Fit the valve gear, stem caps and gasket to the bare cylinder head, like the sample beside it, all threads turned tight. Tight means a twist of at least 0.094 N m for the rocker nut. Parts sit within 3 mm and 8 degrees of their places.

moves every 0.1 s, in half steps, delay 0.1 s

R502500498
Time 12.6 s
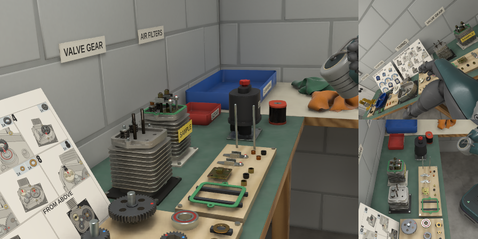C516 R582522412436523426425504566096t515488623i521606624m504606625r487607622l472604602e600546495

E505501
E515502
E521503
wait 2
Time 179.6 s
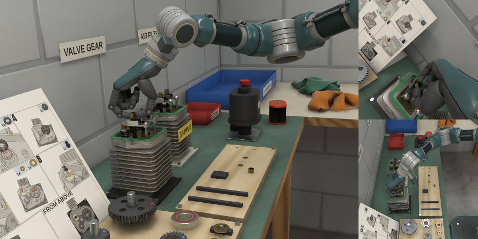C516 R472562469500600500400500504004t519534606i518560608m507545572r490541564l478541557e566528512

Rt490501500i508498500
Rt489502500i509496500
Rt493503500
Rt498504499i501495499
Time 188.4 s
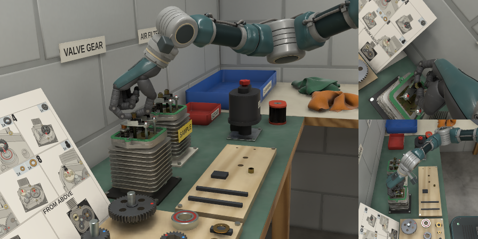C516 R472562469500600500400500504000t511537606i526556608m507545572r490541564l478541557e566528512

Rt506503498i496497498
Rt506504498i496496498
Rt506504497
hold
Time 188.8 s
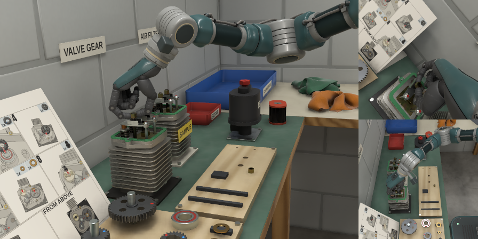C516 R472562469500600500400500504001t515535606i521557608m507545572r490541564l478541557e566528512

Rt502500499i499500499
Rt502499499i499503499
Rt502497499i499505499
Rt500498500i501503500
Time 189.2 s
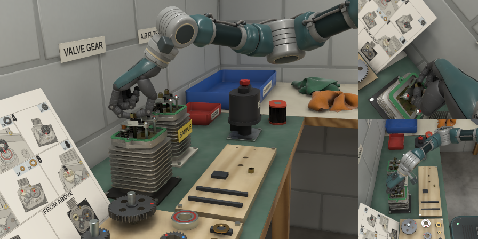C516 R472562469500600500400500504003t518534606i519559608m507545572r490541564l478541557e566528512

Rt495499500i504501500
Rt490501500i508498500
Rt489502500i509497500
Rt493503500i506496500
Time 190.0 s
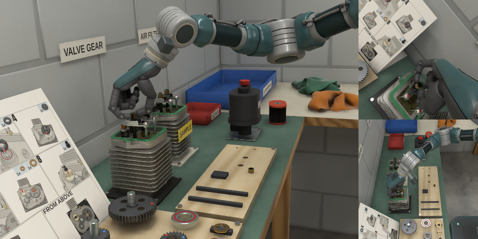C516 R472562469500600500400500504000t508536606i527556607m507545572r490541564l478541557e566528512

Ri497496498
Rt505503498i496497498
Rt506503498
Rt506503498i496497498
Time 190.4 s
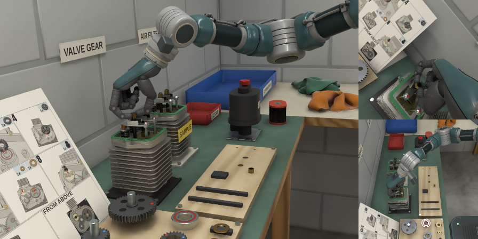C516 R472562469500600500400500504000t511537606i526556608m507545572r490541564l478541557e566528512

Rt506504498i496496498
Rt506504498
Ri497496497
Rt504505497
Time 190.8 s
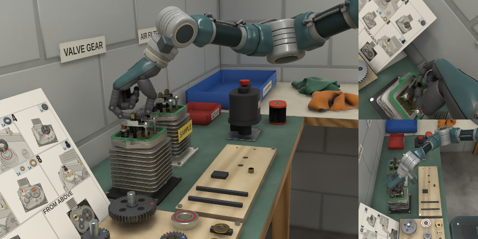C516 R472562469500600500400500504001t516535606i521557608m507545572r490541564l478541557e566528512

Rt502499499i499501499
Rt501498499i499504500
Rt501497500i500504500
Rt498498500i503503500
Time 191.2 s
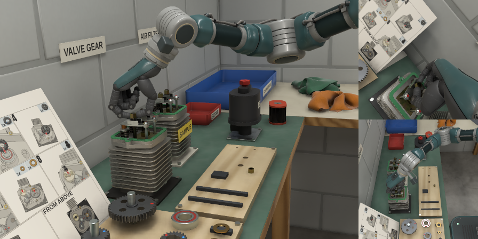C516 R472562469500600500400500504004t519533606i518560607m507545572r490541564l478541557e566528512

Rt493500500i507500500
Rt489502500i509497500
Rt490503500i507496500
Rt496504500i503495500
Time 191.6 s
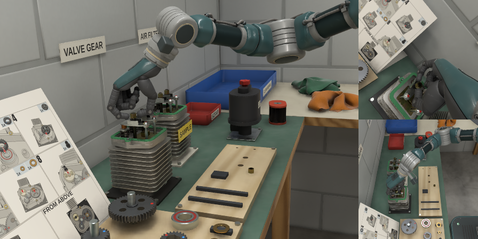C516 R472562469500600500400500504006t512532606i525561608m507545572r490541564l478541557e566528512

Rt502505499i499494498
Rt505507499i496493498
Rt505505499
hold
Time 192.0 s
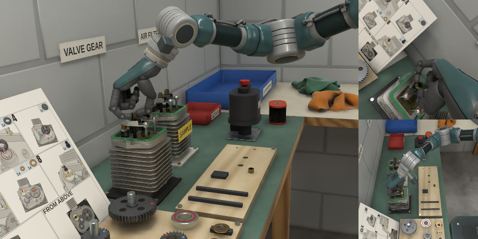C516 R472562469500600500400500504000t509537606i527555607m507545572r490541564l478541557e566528512

Rt505503499i497496498
Rt505503498i496497497
Rt506503498
Rt506503497i496497497
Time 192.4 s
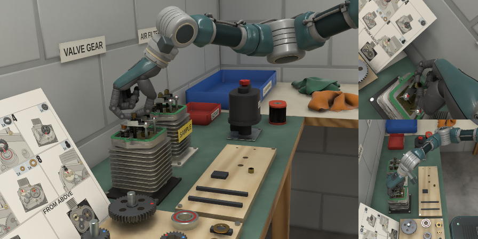C516 R472562469500600500400500504000t512536607i525556608m507545572r490541564l478541557e566528512

Rt506504498i496496498
Rt505504498i496496498
Rt505505498
Rt502499500i499500500
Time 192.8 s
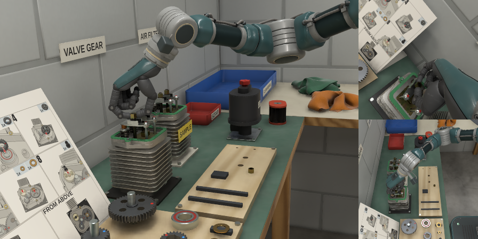C516 R472562469500600500400500504002t516535606i520558608m507545572r490541564l478541557e566528512

Rt502499499i500503499
Rt501498499i499505499
Rt499498499i501503499
Rt494499500i505501500
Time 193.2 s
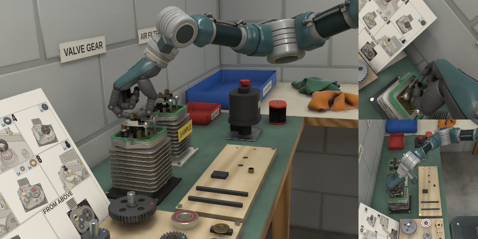C516 R472562469500600500400500504005t519533606i518561607m507545572r490541564l478541557e566528512

Rt490501500i509498500
Rt490502500i509496500
Rt494503500i505496500
Rt499505500i500495500
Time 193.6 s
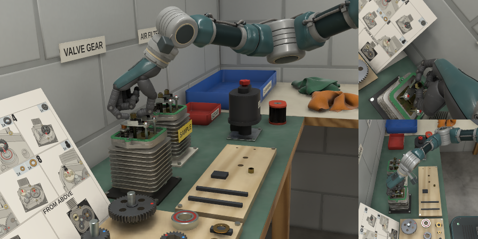C516 R472562469500600500400500504005t510533606i527560607m507545572r490541564l478541557e566528512

Rt504507499i497493499
Rt505507498i496493498
Rt505504499
hold
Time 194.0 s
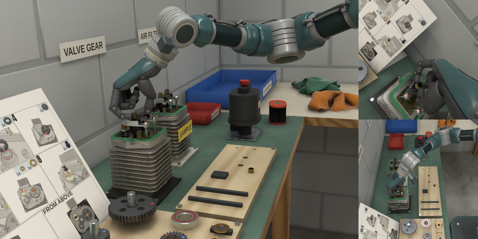C516 R472562469500600500400500504000t509537606i527555607m507545572r490541564l478541557e566528512

Rt505503499i496497498
Rt505503498
Rt506503498i495497498
Rt506503497i496496497
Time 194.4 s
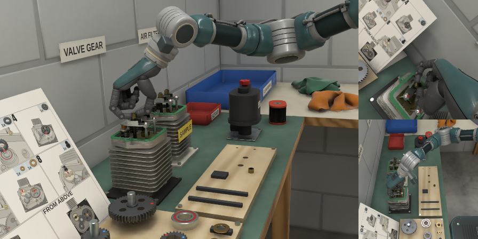C516 R472562469500600500400500504000t511537607i525556608m507545572r490541564l478541557e566528512

Rt506504497i496496497
Rt506504497
hold
Rt502499500i500502500
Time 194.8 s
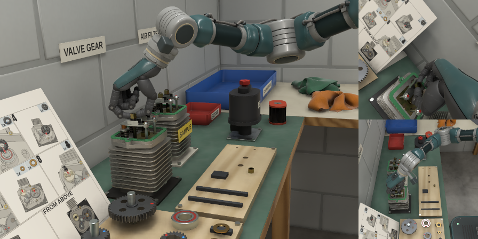C516 R472562469500600500400500504002t517535606i519558608m507545572r490541564l478541557e566528512

Rt501498500i500505500
Rt500497500
Rt496498500i503502500
Rt491500500i507499500
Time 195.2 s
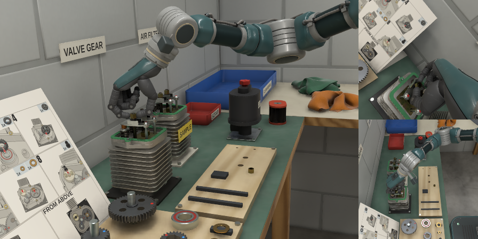C516 R472562469500600500400500504006t519533606i519562608m507545572r490541564l478541557e566528512

Rt489502500i510496500
Rt492503500
Rt497504499i502495499
Rt502506499i497494498
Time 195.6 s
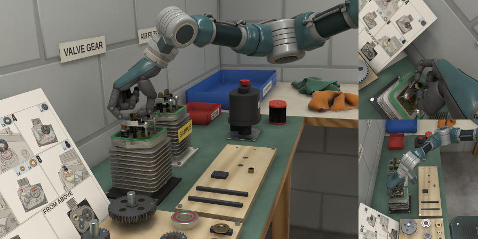C516 R472562469500600500400500504005t509533606i527560608m507545572r490541564l478541557e566528512

Rt505507499i495493498
Rt505505499
hold
Rt505503499i497496498
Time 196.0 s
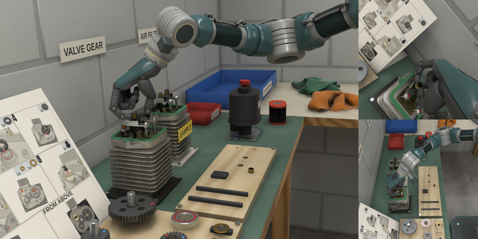C516 R472562469500600500400500504000t510537606i526555608m507545572r490541564l478541557e566528512

Rt505503498
Rt506503498i496497497
Rt506503497i496497497
Rt506504497i496496497
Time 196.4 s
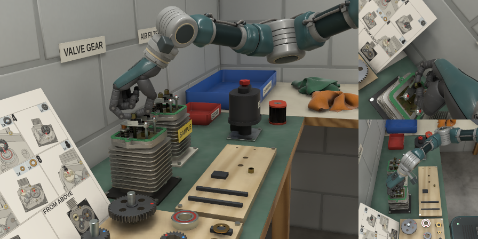C516 R472562469500600500400500504000t513536606i524557608m507545572r490541564l478541557e566528512

Rt505504498
Rt505504498
Rt502499500i498501500
Rt502498500i499504500
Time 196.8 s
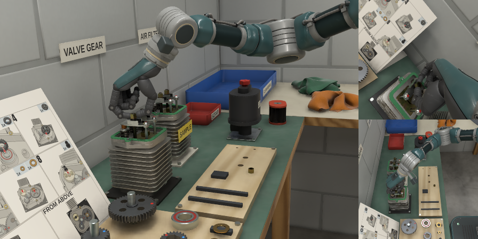C516 R472562469500600500400500504002t517535606i519558608m507545572r490541564l478541557e566528512

Rt501497499i499505499
Rt498498499i502503499
Rt493500500i506500500
Rt490502500i509497500
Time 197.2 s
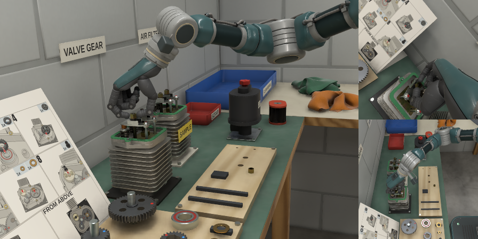C516 R472562469500600500400500504006t519532606i518562607m507545572r490541564l478541557e566528512

Rt490502500i508496500
Rt495503500i504496500
Rt500505500i499494499
Rt504507499i496493498
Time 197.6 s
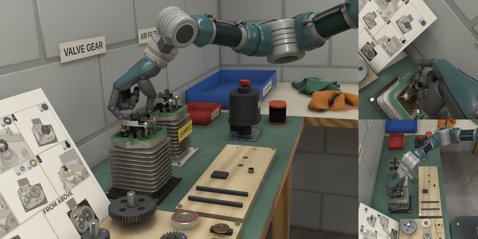C516 R472562469500600500400500504004t508533605i528559607m507545572r490541564l478541557e566528512

Rt506506499i496494498
Rt505504499
Rt505503499i497496498
Rt505503498i497496498
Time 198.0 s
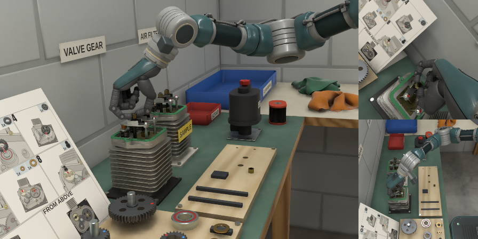C516 R472562469500600500400500504000t510537606i526556607m507545572r490541564l478541557e566528512

Rt505503498i496496497
Rt506503497i496496497
Rt506503497i496496497
Rt506504497i497496497
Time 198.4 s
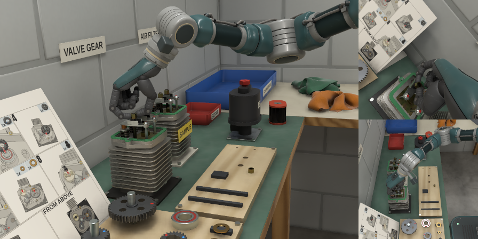C516 R472562469500600500400500504000t513536606i524557608m507545572r490541564l478541557e566528512

Ri498496498
Rt502499500i498500500
Rt502499500i499502500
Rt502497499i499504499
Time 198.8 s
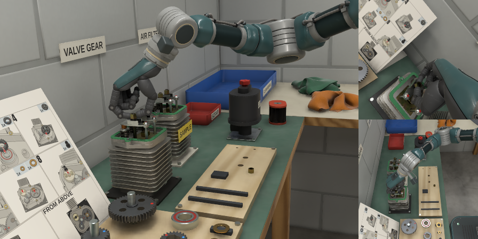C516 R472562469500600500400500504002t518534606i519558608m507545572r490541564l478541557e566528512

Rt500498499i501504499
Rt495499500i504502500
Rt491501500i508499500
Rt489502500i509496500
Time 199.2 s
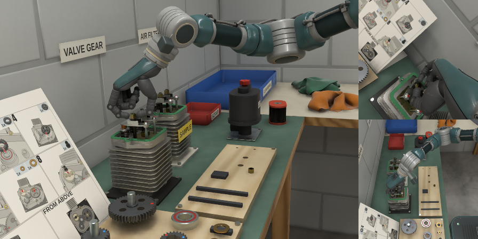C516 R472562469500600500400500504007t518532605i520563607m507545572r490541564l478541557e566528512

Rt493503500i506495500
Rt498504500i501495499
Rt503506499i497493498
Rt505507499i496493498
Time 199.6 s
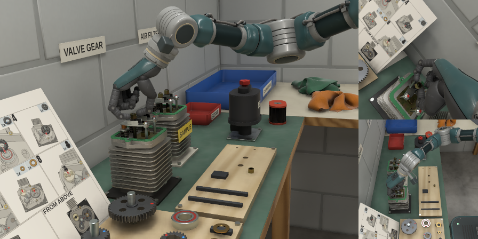C516 R472562469500600500400500504002t508534605i529558607m507545572r490541564l478541557e566528512

Rt505504499
Ri496496498
Rt505503498
Rt505503498i495497497
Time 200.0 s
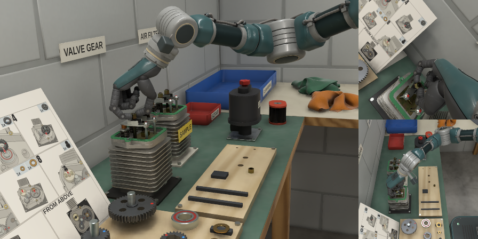C516 R472562469500600500400500504000t510537606i527555608m507545572r490541564l478541557e566528512

Rt506503498
Rt506504498i496496497
Rt506504498i497496498
hold
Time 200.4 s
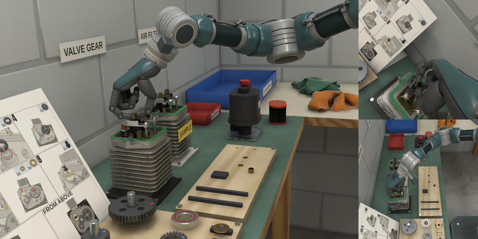C516 R472562469500600500400500504001t514535606i522557608m507545572r490541564l478541557e566528512

Rt504505498
Rt502503498i499496498
Rt502500499i499501499
Rt502498499i499504499
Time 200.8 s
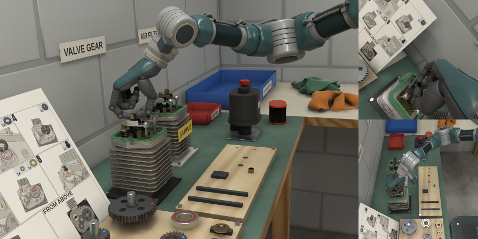C516 R472562469500600500400500504002t518534606i519558608m507545572r490541564l478541557e566528512

Rt501497499i499504499
Rt500498500i500503500
hold
Rt499500500i501501500
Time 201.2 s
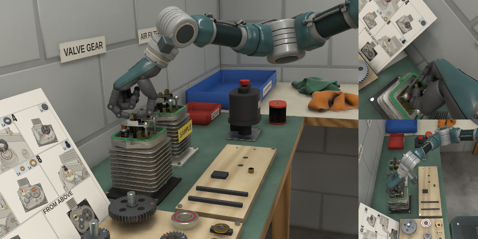C516 R472562469500600500400500504007t519532605i518562607m507545572r490541564l478541557e566528512

Rt500500499
Rt499499500i499501500m500500501
Rt499498501m500499502r500500502l500499501
Rr500499502
hold
R502502499r500499501l500500501
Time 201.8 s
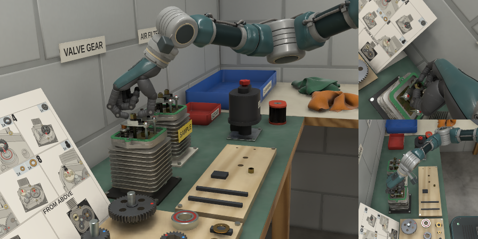C516 R472562469500600500400500504009t518530606i518564608m507544574r490541565l478540558e566528512

R500504500
hold
Rl501499501
hold
hold
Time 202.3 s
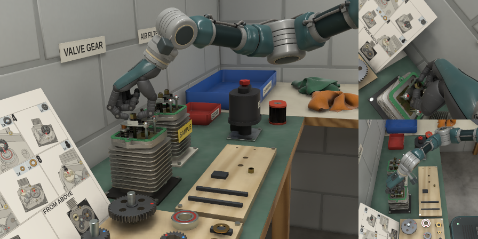C516 R472563470500600500400500504009t518530606i518564608m507544574r490540566l479539560e566528512

Rt500504500i501496500
Rt500505500i501495500
hold
Rt500501500i500495500
Rt500497500i500498500
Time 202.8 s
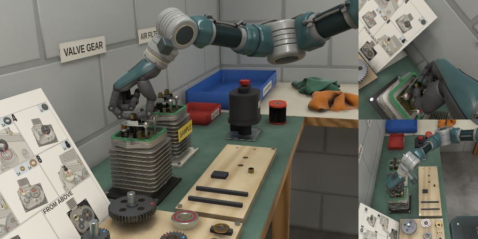C516 R472562469500600500400500504003t518533607i519559608m507544574r490540566l479539560e566528512

Rt500500499i500498499m500500499r500500499l500500499
Rt500503498i500498498m500500497r500500497l500500497
Rt500503498
Rt500504499i500496499m500500497r500500497l501500497
Rm500500497r500500497l501501498
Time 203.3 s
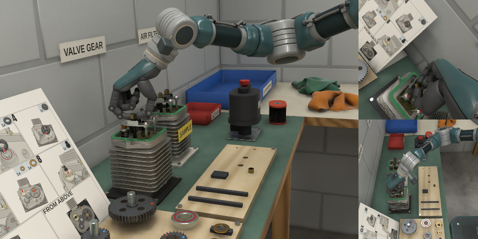C516 R472563469500600500400500504003t518533606i518558607m507544572r490540564l479539557e566528512

Ri501496498m500500497r500500497l501501498
Ri501496498m500500497r500500497l500500498
Rm500500497l500500498
hold
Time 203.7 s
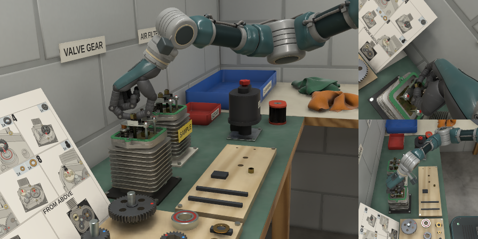C516 R472562469500600500400500504002t517534606i519558608m507544568r490540560l479540554e566528512

Rm500500497r500501498l500501499
hold
hold
Rr499501499l500501499
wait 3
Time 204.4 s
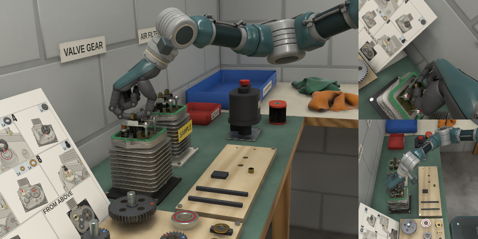C516 R472562469500600500400500504002t517534606i519558608m507544564r490541557l478541552e566528512

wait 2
Ri500497499m500500501r500500501l500500501
Rt500499500i500503500m500500502r500500502
Rt500498500i501505500m500500503r500499503l500499502
Rt497498500i504504500m500500503l501499502
Rt493500500i507500500r500500502
Rt490501500i508497500m500500502r500500502l501500502
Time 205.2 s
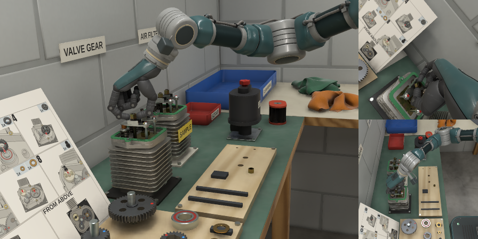C516 R472562469500600500400500504005t517532606i519561608m507544567r490541560l478541554e566528512

Rt492502500i506496500m500500502
Rt497503500i502496500
Rt502506499i498494499r500500501l500500501
Rt505507499i496493498m500500501
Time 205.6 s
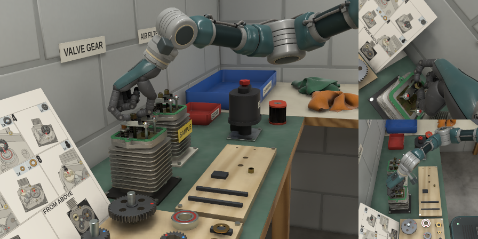C516 R472563470500600500400500504003t507533606i528559608m507544569r490541562l479540556e566528512

Rt505505499i496494498r500500501
Rt505504499
Rt506504498i496495497m500500501
Rt507503498
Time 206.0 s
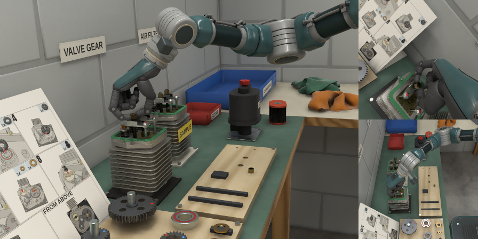C516 R472562470500600500400500504000t508536607i526556609m507544570r490541563l478540557e566528512

Ri496495497
Rt508503498i496495497r500500501l500500501
Rt508504498i496495497
Ri496495497
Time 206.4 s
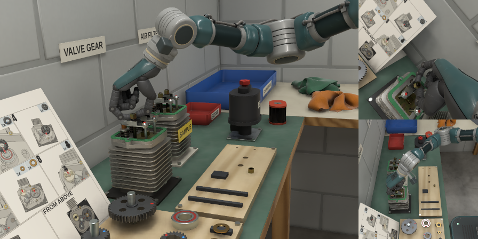C516 R472562470500600501400500504000t511535607i523557609m507544571r490541563l478540557e566528512

Rt508504498i498495497
Rt506498500i499501499
Ri500504499
R502500489498500501500t506496500i500505500
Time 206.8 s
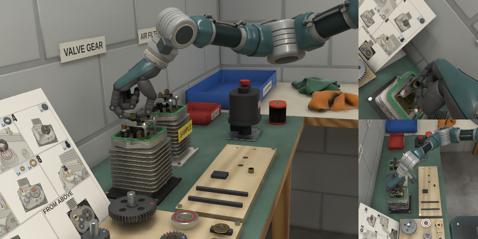C516 R472562471500600501400500504000t513535606i518557608m507544571r490541564l478540558e566528512

Rt503498500i501504500
Rt499499500i505501500
Rt494501500i508498500
Rt493502500i509496500
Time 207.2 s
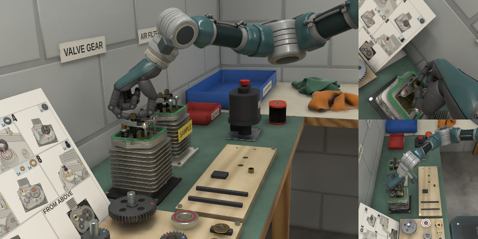C516 R472563470500600500400500504006t514532606i520562608m507544571r490541564l478540558e567528512

Rt496503500i505496500
Rt500505499i500495499
Rt504507498i496493498
Rt505507498i495493498
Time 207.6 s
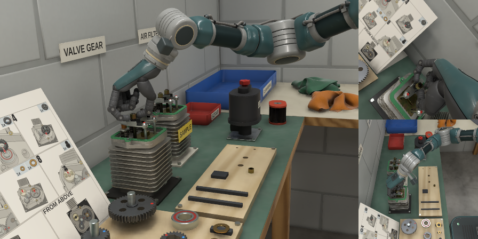C516 R472563469500600500400500504002t507534607i528558608m507544571r490541564l478540558e566528511

Rt506505499
Ri497495497
Rt507504498i497495497
Rt507504497i496495496
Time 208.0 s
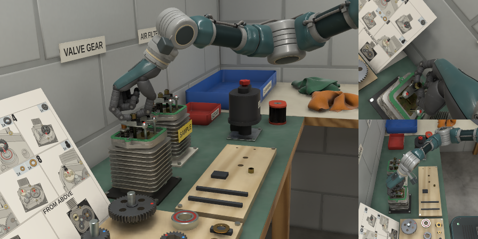C516 R472562469500600500400500504000t508536607i526556609m507544571r490541564l478540558e566528512

Rt508504497i495496496
Rt509504497
Ri497495497
Rt508504498i498495498
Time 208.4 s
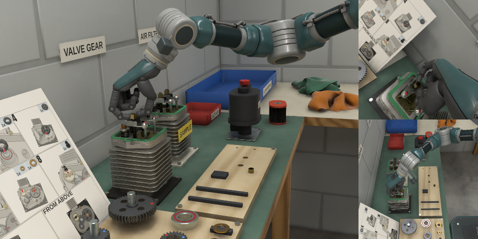C516 R472563470500600500400500504001t511535606i521557608m507544571r490541564l478540558e566528512

hold
Rt505498500i499502500
Rt505497500i499505500
Ri500505500
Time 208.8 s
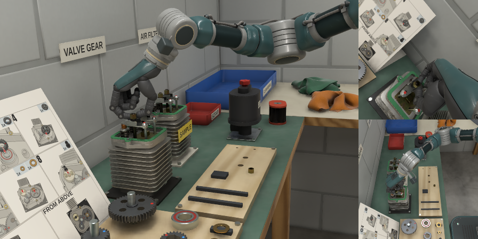C516 R472563471500600500400500504001t514534606i518557608m507544571r490541564l478540558e567528512

Rt501498500i504503500
Rt496500500i508499500
Rt493502500i510497500
Rt494503500i506496500
